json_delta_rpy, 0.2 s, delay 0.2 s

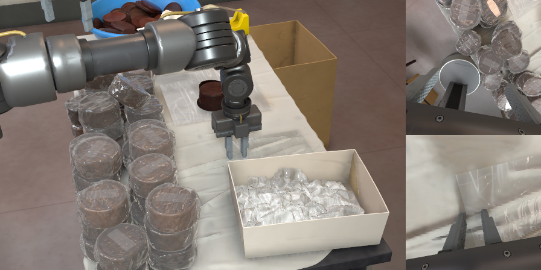R 583 -422 753, 1 1 -100, 74 -67 0, 25. L 454 -57 1079, 0 0 -100, 0 -100 0, 110. Camera -423 -1016 1617, 68 47 -57, 54 -84 -4

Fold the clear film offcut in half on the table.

{"right": {"position": {"x": 1.4, "y": -1.4, "z": 0.2}, "rotation": {"roll": 0.1, "pitch": 0.1, "yaw": -0.1}, "grip": 0.17}}
